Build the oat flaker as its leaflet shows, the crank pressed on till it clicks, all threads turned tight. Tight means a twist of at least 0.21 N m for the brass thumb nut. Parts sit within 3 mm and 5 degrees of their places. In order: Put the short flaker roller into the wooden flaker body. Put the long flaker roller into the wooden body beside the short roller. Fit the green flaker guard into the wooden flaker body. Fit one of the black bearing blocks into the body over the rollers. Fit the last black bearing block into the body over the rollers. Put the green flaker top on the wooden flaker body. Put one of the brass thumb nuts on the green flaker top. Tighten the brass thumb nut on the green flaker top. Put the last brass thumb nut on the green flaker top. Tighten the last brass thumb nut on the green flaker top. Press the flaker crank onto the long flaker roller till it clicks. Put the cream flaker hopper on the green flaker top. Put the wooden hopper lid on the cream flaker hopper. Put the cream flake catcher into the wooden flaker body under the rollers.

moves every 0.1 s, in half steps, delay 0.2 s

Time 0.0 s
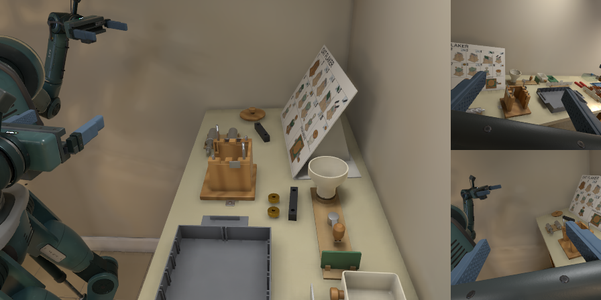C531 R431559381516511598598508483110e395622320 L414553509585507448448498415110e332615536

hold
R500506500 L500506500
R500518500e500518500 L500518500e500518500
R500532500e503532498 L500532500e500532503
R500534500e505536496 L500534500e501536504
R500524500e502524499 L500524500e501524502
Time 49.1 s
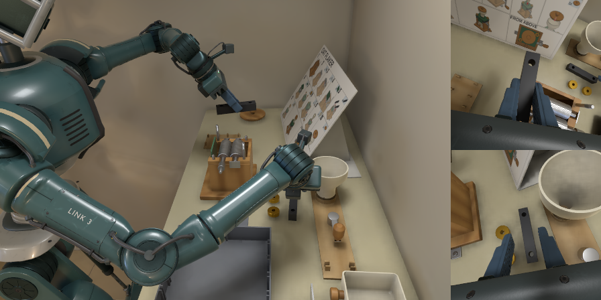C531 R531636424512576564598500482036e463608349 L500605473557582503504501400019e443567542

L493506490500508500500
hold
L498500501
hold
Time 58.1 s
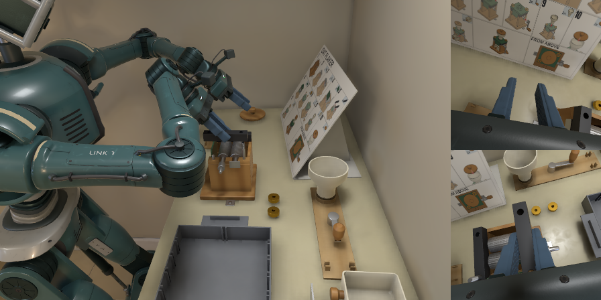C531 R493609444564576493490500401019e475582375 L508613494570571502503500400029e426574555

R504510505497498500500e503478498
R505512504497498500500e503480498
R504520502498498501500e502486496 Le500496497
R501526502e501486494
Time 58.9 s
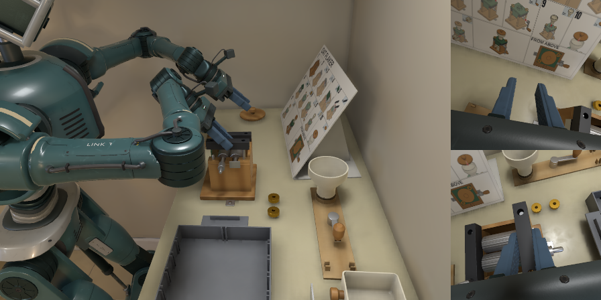C531 R494617444564577492491498400019e476575375 L508613494570571502503500400029e426574555

R500524500e500494503
R499524498e500502500
R500518500e500508497
R501510502
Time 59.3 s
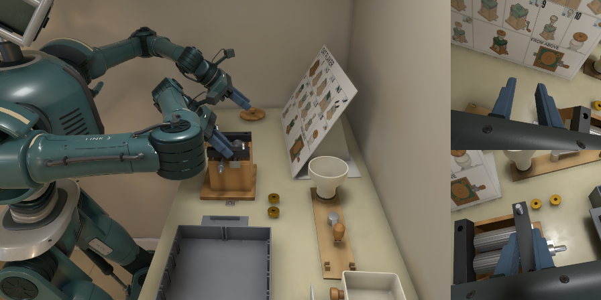C531 R494622444564576492491498400019e476574375 L508613494570571502503500400029e426573555

R500502500
hold
hold
R500502500498500501510
hold
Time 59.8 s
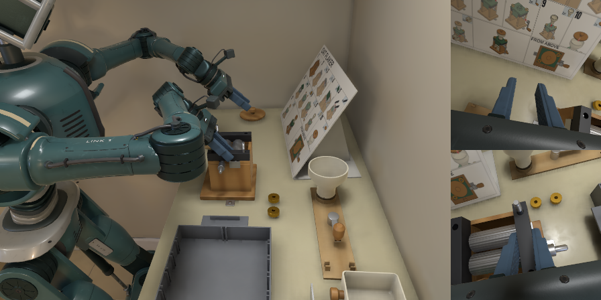C531 R494624444564576493491498400019e476575375 L508613494570571502503500400029e426574555

hold
hold
R497496500
R491482502e501478502
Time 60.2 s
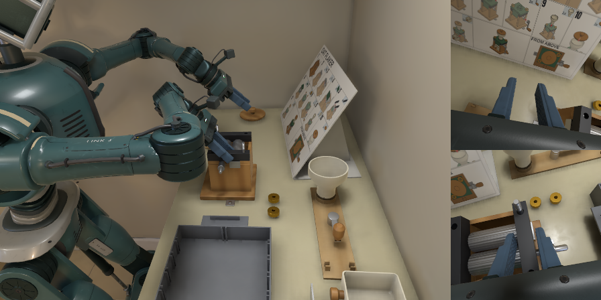C531 R494624444564577492491497400029e476575375 L508613494570571502503500400029e426574555

R482466503e499450508
R472450506502500499500e497428510
R470446503500500500540e493424508
R488462487500500500540e494448492
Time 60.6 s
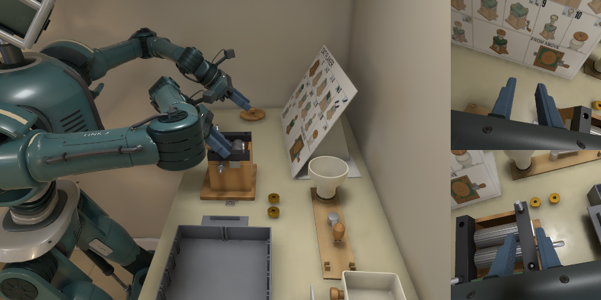C531 R490618445564577492491497400029e476566376 L508613494570571502503500400029e426574555

R507488470500500500537e498480467
R529498441
R541500420500500497500
R547500406
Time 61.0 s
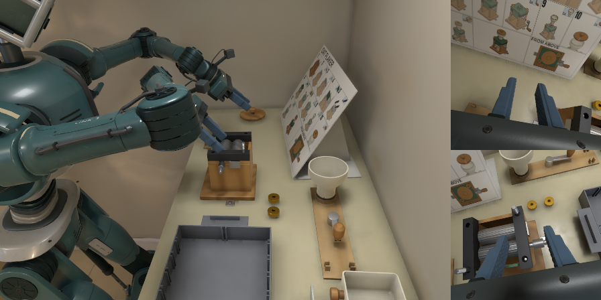C531 R490613441564577492491498400056e475559374 L508613494570571502503500400029e426574555

R548500403500500497500
R549498402
R549498402500500497500e462500401
R550498399e455500404
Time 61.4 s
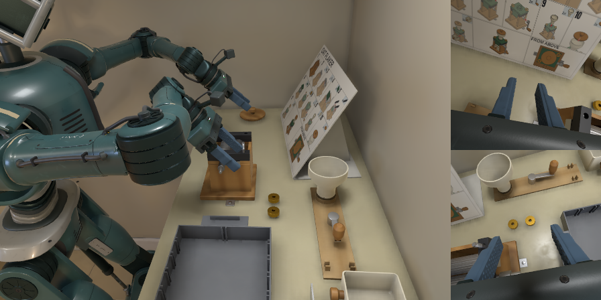C531 R502613418565576493491498400071e471560347 L508613494570571502503500400029e426574555

R548500400500500497500e450502412
R548500400499500496500
R549498402
R548500400
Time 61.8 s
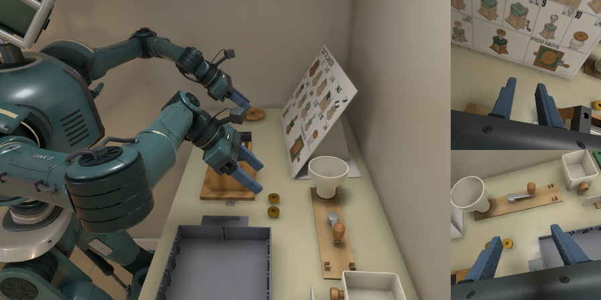C531 R513613397567574493491499400071e460560328 L508613494570571502503500400029e426574555

R548500400500500497500
R548498400
R548498400500500497500e453508460
R549500402500502497500e459504468
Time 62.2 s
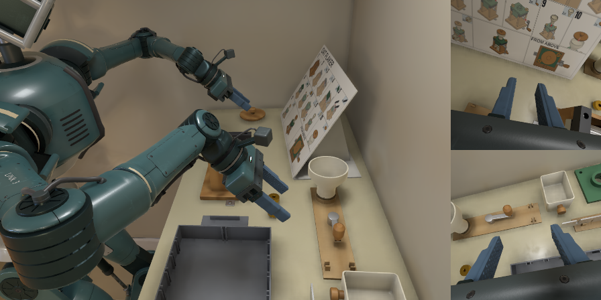C531 R523613376568573493491499400071e449564314 L508613494570571502503500400029e426574555

R546506404499500496500e463508473
R546518407499500496500e468514476
R545530410e478518484
R544542411e485516489
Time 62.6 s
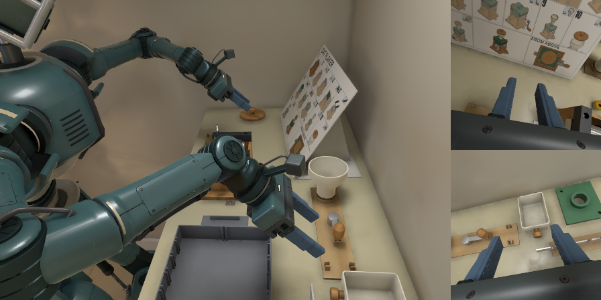C531 R532614358569572493491499400071e442565309 L508613494570571502503500400029e426574555

R540548413500500497500e490514493
R542550415
R542550415500500497500
R540548419499500496500
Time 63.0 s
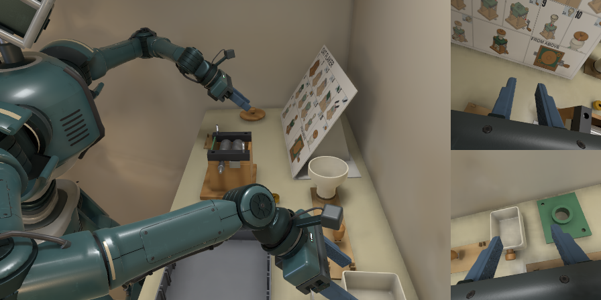C531 R543624337570571494491500400071e439569307 L508613494570571502503500400029e426574555

R538546423
R529534441
R519522461
R508510484
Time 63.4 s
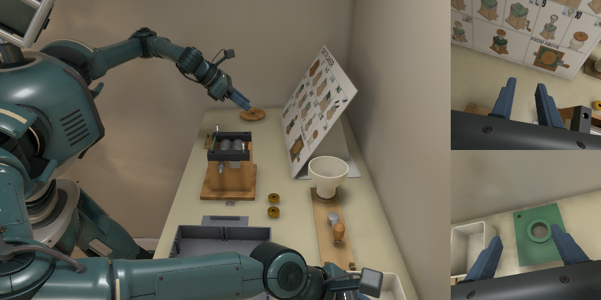C531 R551633323571570494492500400071e441572308 L508613494570571502503500400029e426574555

hold
hold
hold
hold
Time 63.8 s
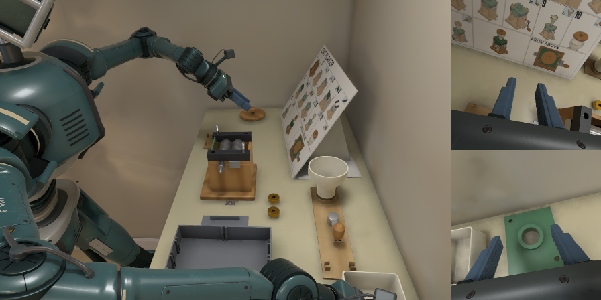C531 R552635320571570494492500400071e442573309 L508613494570571502503500400029e426574555

R502508499
R503520498500502500500
R509534498
R515544497
R519550496
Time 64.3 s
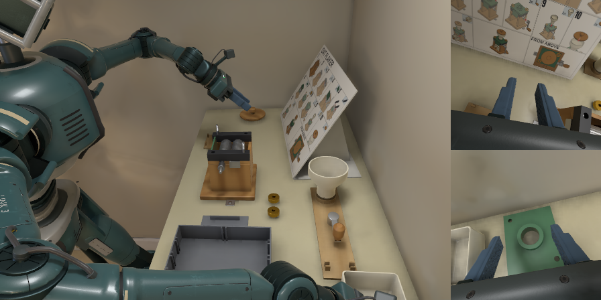C531 R553637319571570493491500400071e443574309 L508613494570571502503500400029e426574555

R519548496e531514525
R518538497e527512523
R516526498
R509520498
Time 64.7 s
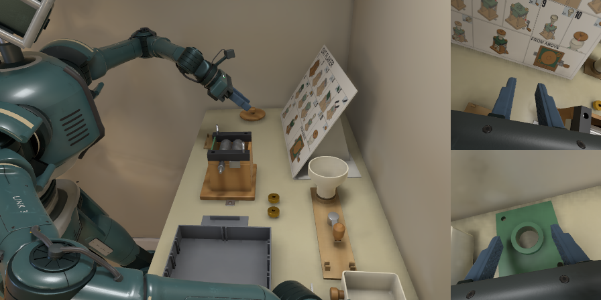C531 R556647319571570493491500400071e448578313 L508613494570571502503500400029e426574555

R507508500
R502504499
hold
hold
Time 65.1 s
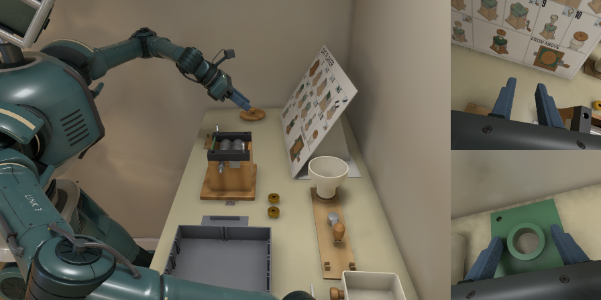C531 R558651319571570493491500400071e451580316 L508613494570571502503500400029e426574555

R500502500500500500460
R500502500500500500460
R500502500500500500460
R500502500500500500460
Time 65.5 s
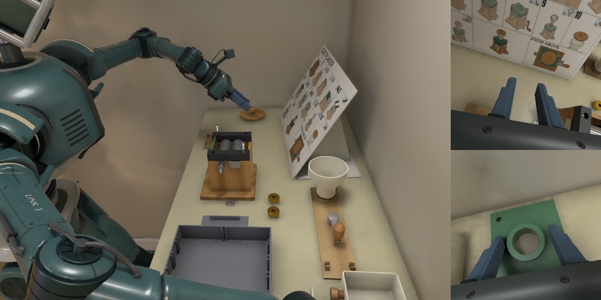C531 R559651318571570493491499400061e451580316 L508613494570571502503500400029e426574555

R500502500500502500490
R500502500500502500490
R500502500500500500490
hold
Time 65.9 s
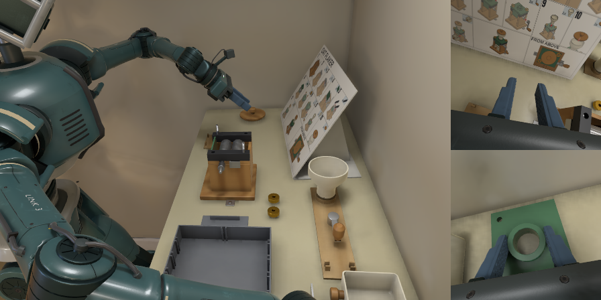C531 R558651319571570492490499400052e451580316 L508613494570571502503500400029e426574555

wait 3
R500494500 L500486500
R500482503500498500500 L500466500
R495456514500492500500 L499440498
R493430528500486500500 L497424500
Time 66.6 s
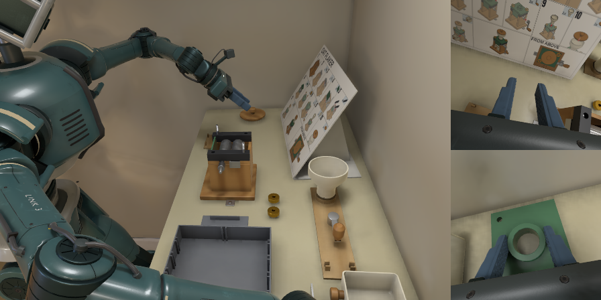C531 R558651319571570493491499400052e451579316 L509611494570571502503500400029e426573555

R486410542502478499500 L497432500
R481404551500472497500 L498454501
R479400553500470497500 L500478500
R479398555500468500500
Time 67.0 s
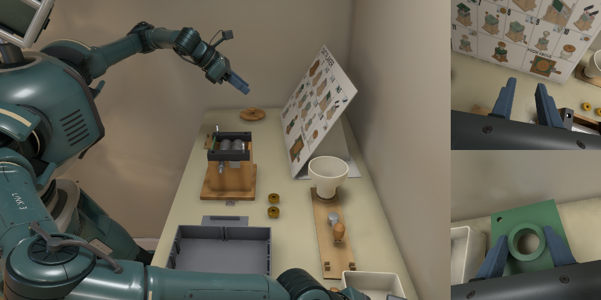C531 R556637325571570502503499400052e445573310 L508597494570571502503500400029e426568554

R478398558500468500500e478472487
R478400558502468499500e480472490
R477398557502468499500e485474493 L498500501
R476400555500470497500
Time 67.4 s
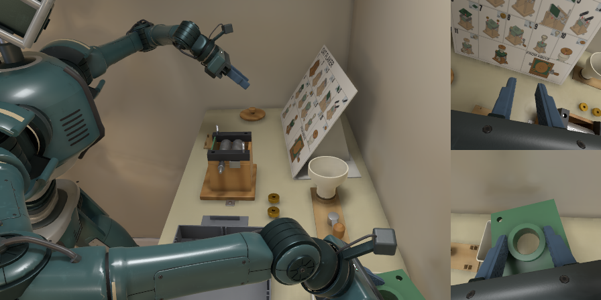C531 R551616337569570518525500403052e440567307 L508595494570571502503500400029e427568554

R477398557500470497500 L500500500500500497500
R475402558502468499500 L500500500
R475414563502468499500 L498500501500500500500
R471430571502468499500
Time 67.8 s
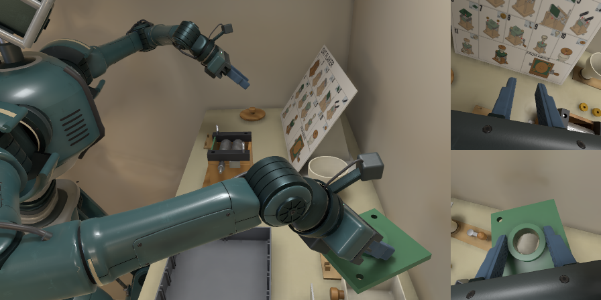C531 R547598346564570531544500410052e439564307 L508595494571571502503500400029e426568554

R464456586500470500500
R458478598500470500500e509486508
R454492606502468499500
R453496604502468499500 L500500500
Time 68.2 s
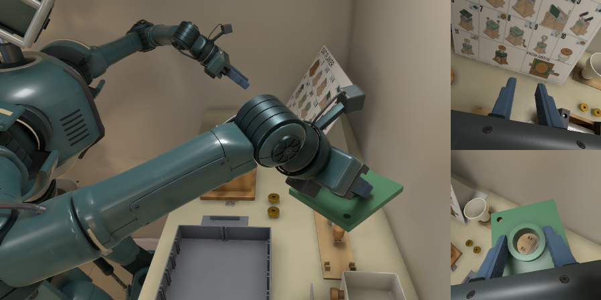C531 R540584361555570546563501422052e441561308 L508595494571571502503500400029e426568554

R453498604500470500500
R454500606500470500500
R453506604502470499500
R455514600502470499500e527496523
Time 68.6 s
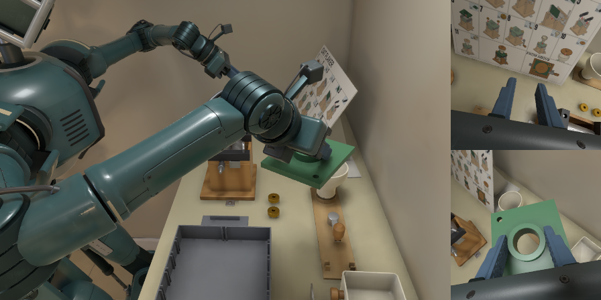C531 R529583386542570558581501441052e445559312 L508595494571571502503500400029e426568554

R455528595500470500500
R456540592500470500500
R458548591500470500500
R459550590502470499500
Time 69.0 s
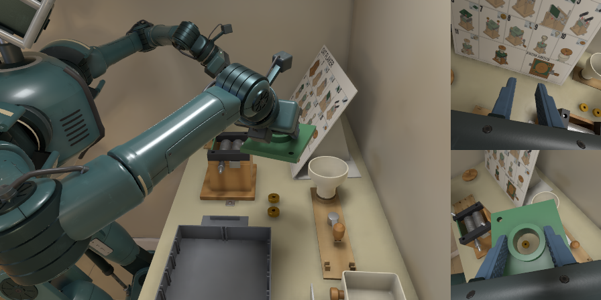C531 R520586405530569566591501458052e450559316 L508595494571571502503500400029e426568554

R461548586502470499500
R462546580500472500500
R469536560500480500500
R480522540502486499500e518504524
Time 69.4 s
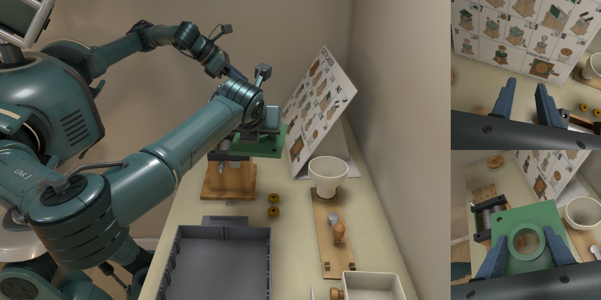C531 R509598426512569572598501482052e460564326 L508595494571571502503500400029e426568554

R490508517e507500510 Le497494502
R498500504500498500500
hold
hold
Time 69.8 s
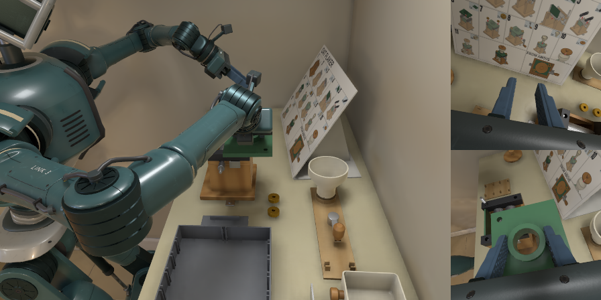C531 R505603434506568573600501491052e462565329 L508595494571571502503500400029e426568554

R493500510
R486502525
R477504547
R470504564
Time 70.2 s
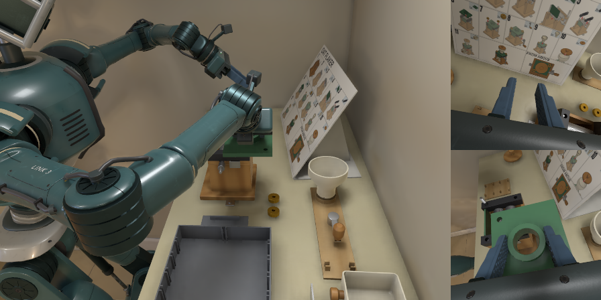C531 R505603435506569572600501491052e463565330 L508595494571571502503500400029e426567554

R464508576
R462510577
R467510566
R473510552e515480541
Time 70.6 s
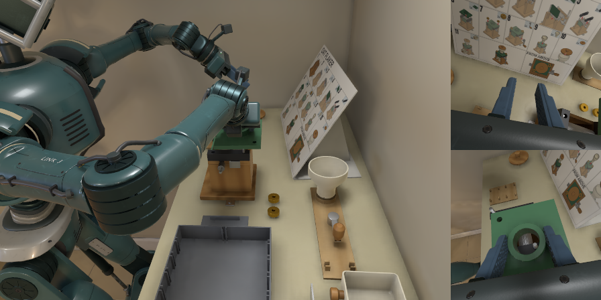C531 R499605447506569572600501491052e467563337 L508595494571571502503500400029e426567554

R483508530500502500500e508484524
R492506513
R498502501500500500500
hold
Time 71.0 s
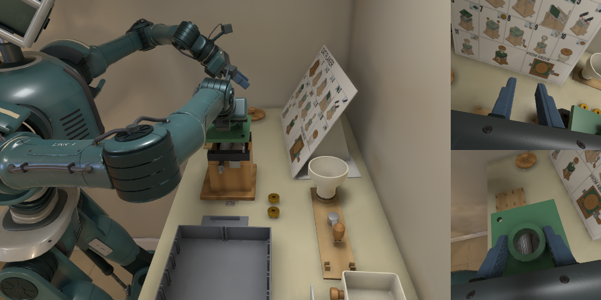C531 R493607458507569572600501490052e470560345 L508595494571571502503500400029e426567554

hold
R500498500
hold
R501502502
R501504502498500501500
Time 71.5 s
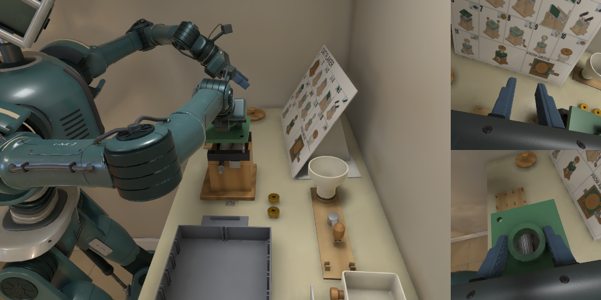C531 R493608458507569572600501490052e470560346 L508595494571571502503500400029e426567554

R503512500
R502520499499498498500
R502526499
R500528500500500500500
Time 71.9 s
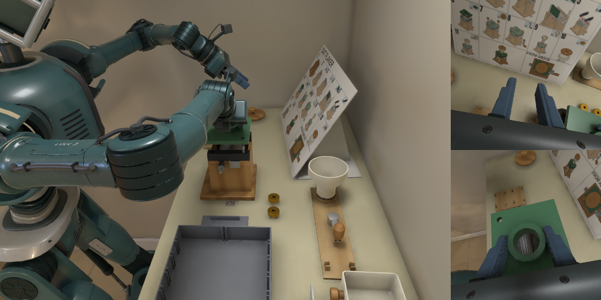C531 R493611459506570571600501491052e471561346 L508595494571571502503500400029e426567554

R500526500
R499520498
R499512498
R500506500
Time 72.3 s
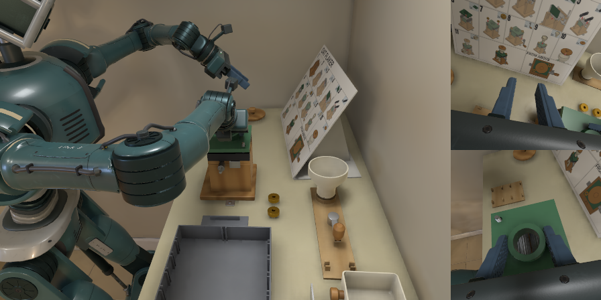C531 R493616459506570571600501491052e471564347 L508595494571571502503500400029e426567554

R500502500
hold
hold
R500502500498500501512
hold
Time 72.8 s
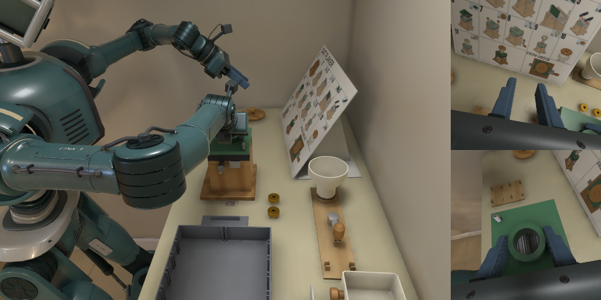C531 R493617459506570572600501491052e471565347 L508595494571570502503500400029e426567554

hold
hold
R500494493500500500500
R498478484
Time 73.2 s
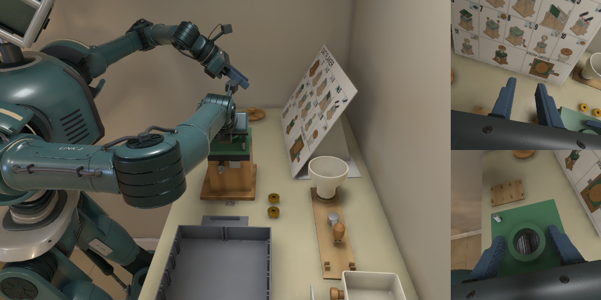C531 R493617459506570571600501491064e471565347 L508595494571571502503500400029e426567554

R497458475
R494448468
R502456469497500500481 L505500506500498500500
R515478477493502500500 L513500518500496500500
